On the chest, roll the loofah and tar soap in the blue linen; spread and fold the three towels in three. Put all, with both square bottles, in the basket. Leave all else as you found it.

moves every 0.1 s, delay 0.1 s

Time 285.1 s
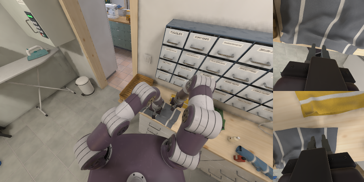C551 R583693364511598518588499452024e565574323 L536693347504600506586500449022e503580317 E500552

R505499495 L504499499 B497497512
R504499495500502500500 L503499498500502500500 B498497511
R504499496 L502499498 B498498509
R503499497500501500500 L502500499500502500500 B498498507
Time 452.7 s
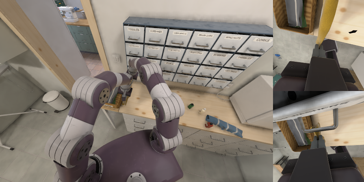C551 R481652404486598514596517478006e511567336 L470651361484598509596517478003e460556302 E480552

hold
hold
hold
B502502500
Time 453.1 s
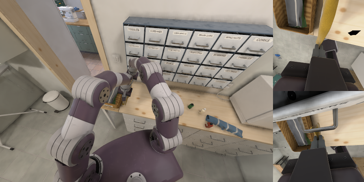C551 R481652404486598514596517478006e511567336 L470651361484598509596517478003e460556302 E480552

B506510500
B513520500
B520530500
B526539500
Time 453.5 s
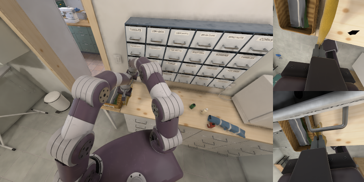C551 R479652404485598514596518478006e510567337 L469650361484598509596518478003e459556302 E480552

B530545500
B534550500
B535552500
B534552500
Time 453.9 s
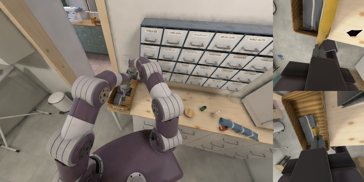C551 R481652404486598514596517478006e511567336 L470651361484598509596517478003e460556302 E480552

B533550500
B530545500
B525538501
B519529501
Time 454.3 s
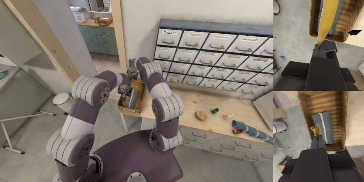C551 R482652404486598514596517478006e512566336 L471651361485598509596517478003e462556302 E480552

B513519500
B506509500
hold
hold
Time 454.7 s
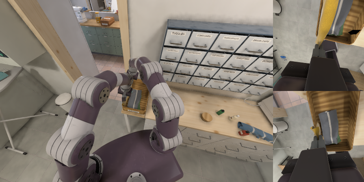C551 R482652404486598514596517478006e512566336 L471651361484598509596517478003e461556301 E480552

hold
hold
hold
hold
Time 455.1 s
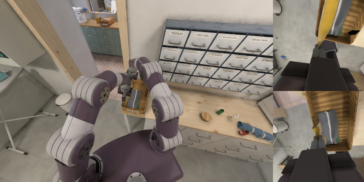C551 R481652404486598514596517478006e511567336 L470651361484598509596517478003e460556302 E480552

hold
hold
hold
hold
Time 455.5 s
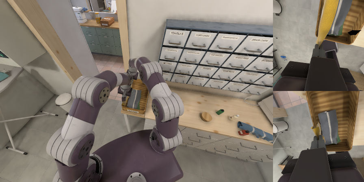C551 R481652404486598514596517478006e511567336 L470651361484598509596518478003e460556302 E480552

hold
hold
hold
hold
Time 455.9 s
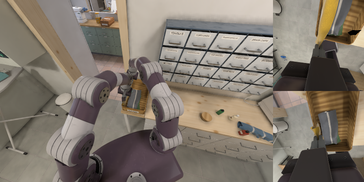C551 R481652404486598514596517478006e511567336 L470651361484598509596517478003e460556302 E480552

hold
hold
hold
hold
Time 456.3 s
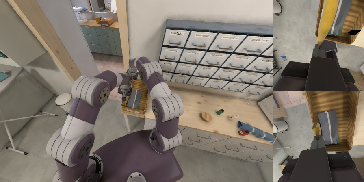C551 R481652404486598514596517478006e511567336 L470651361484598509596517478003e460556302 E480552

hold
hold
hold
R500499504500500501500 L500499504500500501500
